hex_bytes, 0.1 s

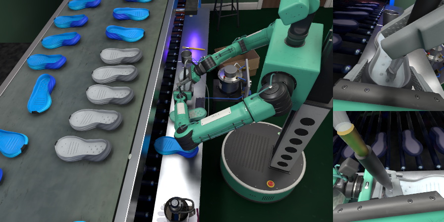R -20 1105 1089, -77 64 1, 0 -2 100, 15. L -10 1198 1115, 14 40 91, 99 0 -15, 97. Base. Camera 1920, -8 78 62, 99 11 0

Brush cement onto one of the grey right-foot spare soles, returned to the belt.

7A09A77C8800800800FF48028028048008008002CB800800800
